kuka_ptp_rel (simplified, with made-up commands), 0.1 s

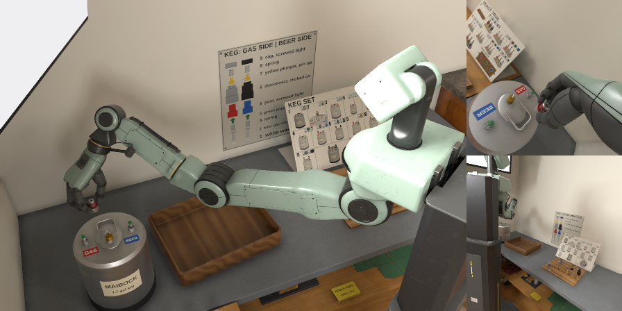R joints -16 68 52 34 -101 -54, 757 315 1096, -1 -1 -100, 14 99 -1, 18, tips 19 37 148, 31 74 150, 8 73 149, -14 52 67. Torso joints 590. Base. Camera -234 819 2115, 51 -58 -64, -76 -64 -3

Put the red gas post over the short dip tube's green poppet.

PTP_REL {A1 -1.50, A2 0.58, A3 -1.31, A4 -0.25, A5 0.81, A6 0.13}
GRIP(2.9)
